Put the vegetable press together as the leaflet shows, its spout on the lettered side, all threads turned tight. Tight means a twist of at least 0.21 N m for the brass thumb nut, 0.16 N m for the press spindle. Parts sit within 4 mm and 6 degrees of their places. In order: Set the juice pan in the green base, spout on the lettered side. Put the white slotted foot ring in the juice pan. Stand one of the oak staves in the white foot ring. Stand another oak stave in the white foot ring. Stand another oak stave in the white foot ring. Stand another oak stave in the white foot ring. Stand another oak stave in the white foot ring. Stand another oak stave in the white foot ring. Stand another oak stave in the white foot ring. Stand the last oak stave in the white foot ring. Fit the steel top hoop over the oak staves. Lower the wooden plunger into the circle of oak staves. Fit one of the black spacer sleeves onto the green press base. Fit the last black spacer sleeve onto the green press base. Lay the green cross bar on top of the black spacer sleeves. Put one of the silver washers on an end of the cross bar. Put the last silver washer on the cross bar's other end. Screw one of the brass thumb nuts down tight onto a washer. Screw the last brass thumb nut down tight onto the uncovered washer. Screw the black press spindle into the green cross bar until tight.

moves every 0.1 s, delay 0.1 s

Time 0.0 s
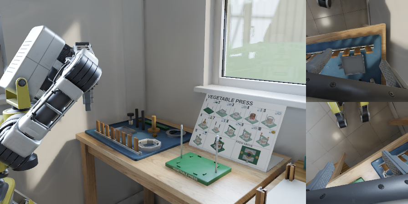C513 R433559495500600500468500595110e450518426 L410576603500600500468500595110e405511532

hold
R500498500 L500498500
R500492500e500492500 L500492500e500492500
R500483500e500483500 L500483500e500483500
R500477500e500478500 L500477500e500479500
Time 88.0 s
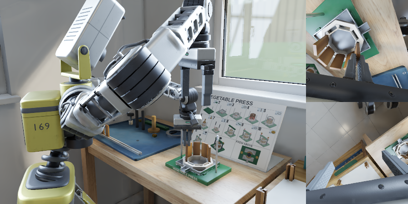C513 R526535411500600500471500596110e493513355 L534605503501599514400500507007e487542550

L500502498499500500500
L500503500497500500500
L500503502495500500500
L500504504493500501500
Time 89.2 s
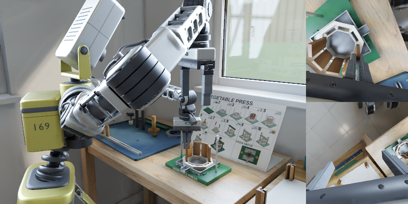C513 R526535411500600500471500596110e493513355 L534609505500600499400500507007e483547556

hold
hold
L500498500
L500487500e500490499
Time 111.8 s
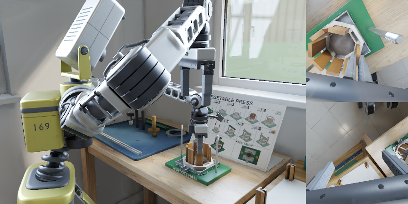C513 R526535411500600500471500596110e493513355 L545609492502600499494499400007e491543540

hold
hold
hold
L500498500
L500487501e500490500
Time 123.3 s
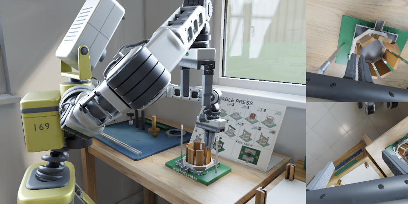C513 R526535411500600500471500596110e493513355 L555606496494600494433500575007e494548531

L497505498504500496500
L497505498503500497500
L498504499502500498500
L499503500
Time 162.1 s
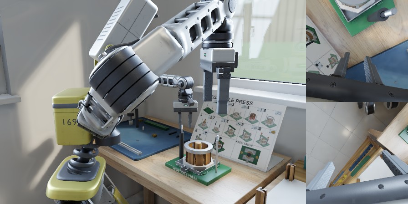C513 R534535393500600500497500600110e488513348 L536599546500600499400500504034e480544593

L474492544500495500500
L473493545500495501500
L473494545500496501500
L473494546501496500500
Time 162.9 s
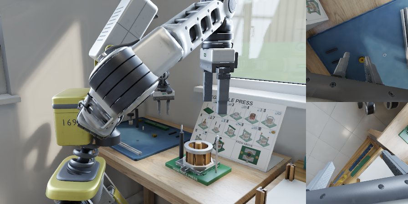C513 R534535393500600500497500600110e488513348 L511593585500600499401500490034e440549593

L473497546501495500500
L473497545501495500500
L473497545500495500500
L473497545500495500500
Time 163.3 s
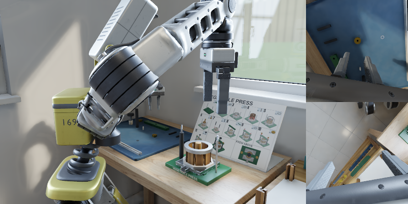C513 R534535393500600500497500600110e488513348 L499591605501600499401501483034e430549589

L473498546501496501500
L473499546501496501500
L473499545501495500500
L474500544501495500500
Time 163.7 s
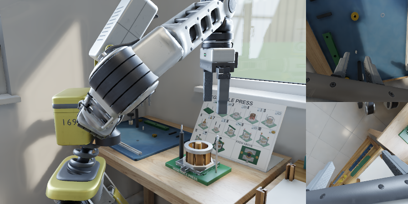C513 R534535393500600500497500600110e488513348 L486590625500600499403500476034e426548588

L476502543500496500500
L480504537500497500500e511501504
L484506529501497500500
L491511518
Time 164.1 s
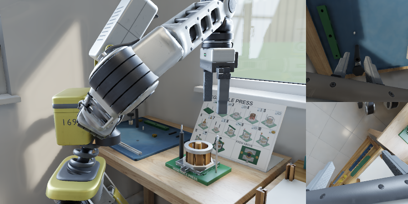C513 R534535393500600500497500600110e488513348 L475591644501600498405500470034e429547589

L496514508501499501500
L500510502
hold
hold
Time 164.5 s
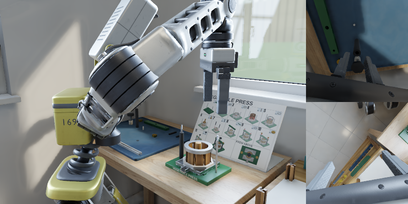C513 R534535393500600500497500600110e488513348 L472596648500600499405500468034e431547590

hold
L500513500
L500526499
L500530499
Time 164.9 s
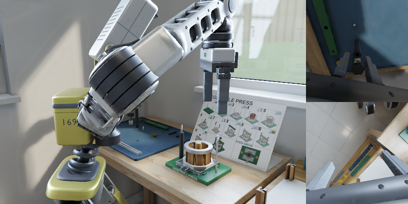C513 R534535393500600500497500600110e488513348 L472600648500600499405500468034e430547590

L500527500
L500521500e501508500
L500514500e500507499
L500506500
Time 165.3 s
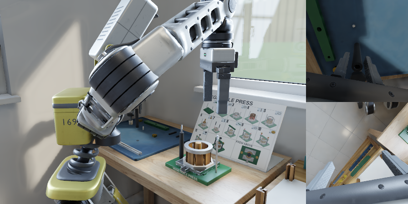C513 R534535393500600500497500600110e488513348 L472610648500600499405500468034e430550590

hold
L500500500
hold
L500500500500500500466
hold
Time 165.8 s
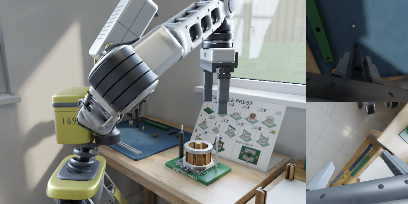C513 R534535393500600500497500600110e488513348 L472611648500600499405500468034e430550590

hold
hold
L500498500
L500486500
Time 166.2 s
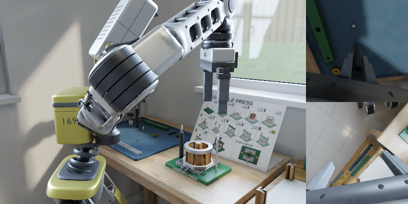C513 R534535393500600500497500600110e488513348 L472611648500600499405500468019e430550590

L500474500
L500471499
L502473497
L506478488
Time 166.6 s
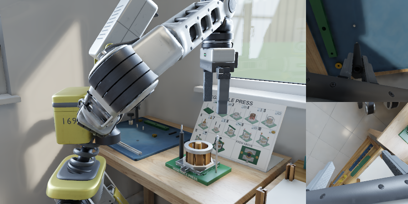C513 R534535393500600500497500600110e488513348 L472601648500600500405500468019e430548590

L511484478e491501496
L517486468e491503496
L521486461e490502495
L523486456
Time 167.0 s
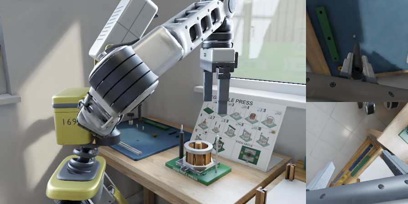C513 R534535393500600500497500600110e488513348 L478593637500600500405500468019e427548588

L524486454e495492498
L524486454
Re500500500 L525487454e503490501
L525488454e507490503
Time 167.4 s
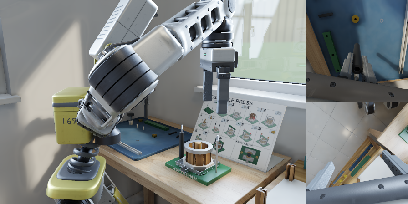C513 R534535393500600500497500600110e488513348 L489587617500600500405500468019e424545587

L525488453
L525488453
L525489453
L525489454
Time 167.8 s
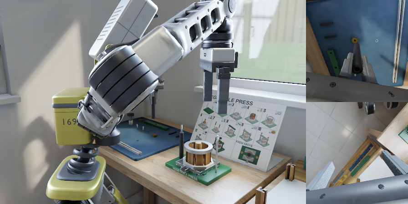C513 R534535393500600500497500600110e488513348 L500581597500600500405500468019e429542589

L525489454
L525489453
L525489453
L524489454
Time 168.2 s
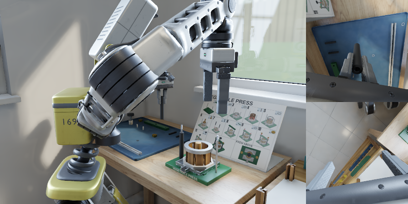C513 R534535393500600500497500600110e488513348 L512576576500600500405500468019e443542594

L524490454
L525490454
L525490454
Re500501500 L524490454e556497489
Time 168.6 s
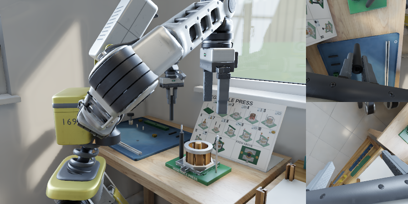C513 R534535393500600500497500600110e488513348 L523572556500600500405500468019e466544596

L524490454500499500500
L525490453e552489479
L525491453e546482476
L524490454e539475474
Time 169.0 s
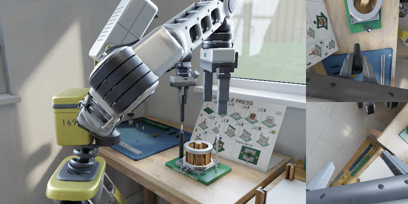C513 R534536393500600500497500600110e488513348 L535567535500600500405500467019e491541589

L524491454e534472472
L525492453e532472468
L525492453e530476465
L525492454e529483462
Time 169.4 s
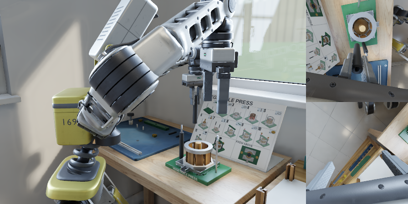C513 R534535393500600500497500600110e488513348 L546563515499600500405500467019e508529576

L524493454e527488460
L523495457
L521497462
L516501471
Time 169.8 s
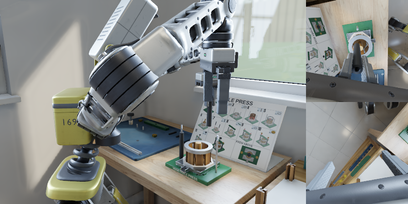C513 R534535393500600500497500600110e488513348 L557561495500600500406500467019e521523558

L511503480
L506503490
hold
L500500500
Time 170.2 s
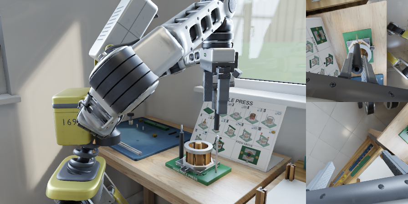C513 R534535393500600500497500600110e488513348 L561561488500600500405500467019e525522549

hold
L500501500
L501506497
L503512495
L502513496
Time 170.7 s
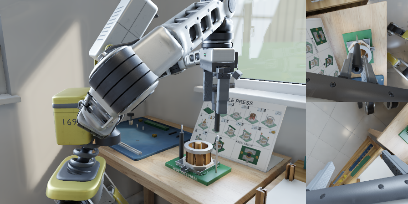C513 R534535393500600500497500600110e488513348 L561563487500600500405500468019e526523548

L500510499
L500507500
L500507500
L500511500
